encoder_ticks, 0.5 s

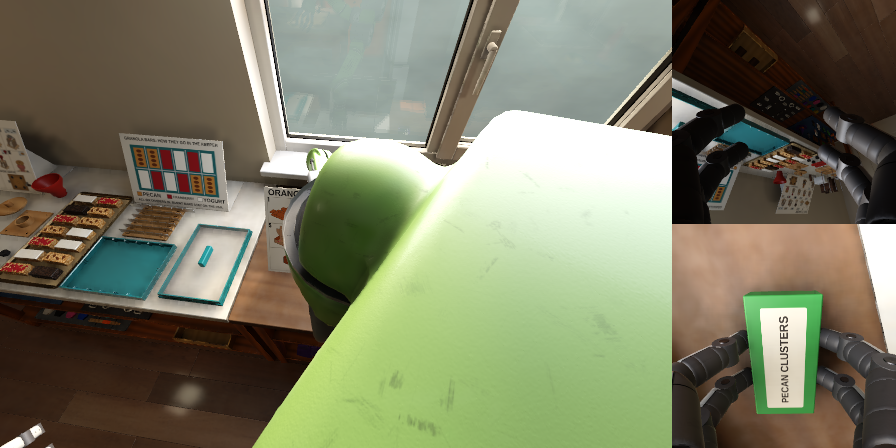R joints 61 59 -5 17 24 -84 -119, 366 -703 20, 0 0 -100, 13 99 0, 51, tips 18 -33 147, 18 34 147, -18 34 147, -18 -33 147. L joints 0 -31 75 89 60 -132 -67, 505 150 292, 47 -19 -86, 48 87 8, 64, tips 18 40 147, 18 -40 147, -18 -39 147, -18 39 147. Torso joints 836. Base. Head -68 51. Camera 60 -73 816, 23 -58 -78, -93 -37 0
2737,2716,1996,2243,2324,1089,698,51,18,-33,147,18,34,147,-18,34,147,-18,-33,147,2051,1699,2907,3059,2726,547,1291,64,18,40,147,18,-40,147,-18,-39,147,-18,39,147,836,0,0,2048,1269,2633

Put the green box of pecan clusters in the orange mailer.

2737,2591,2176,2255,2358,1003,731,34,18,-19,143,18,13,141,-18,13,141,-18,-14,142,2053,1698,2907,3060,2727,547,1290,64,18,41,147,18,-40,147,-18,-39,146,-18,39,146,836,0,0,2048,1270,2633
